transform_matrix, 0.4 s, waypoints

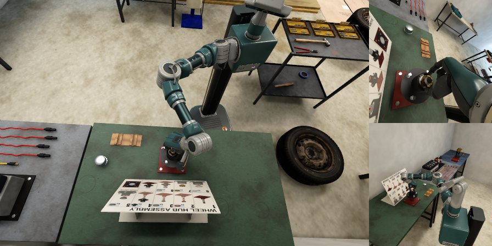R 481 -495 166, 1 0 -100, -69 -72 -1, 21, tips 10 22 124, 20 70 126, 6 45 63, -11 43 56, -22 42 51. Base. Camera 738 -553 964, -43 16 -89, 22 97 7
matrix: 0.722 -0.692 0.010 0.481 -0.692 -0.722 0.002 -0.495 0.006 -0.009 -1.000 0.166; gripper: 0.021; thumb: 0.010 0.022 0.124; index: 0.020 0.070 0.126; middle: 0.006 0.045 0.063; ring: -0.011 0.043 0.056; little: -0.022 0.042 0.051
base: 0.000 0.000 0.000

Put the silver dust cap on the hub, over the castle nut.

matrix: 0.721 -0.693 0.010 0.476 -0.693 -0.721 0.003 -0.513 0.005 -0.009 -1.000 0.200; gripper: 0.051; thumb: 0.014 -0.001 0.124; index: 0.016 0.095 0.125; middle: 0.006 0.044 0.071; ring: -0.011 0.041 0.062; little: -0.021 0.039 0.057
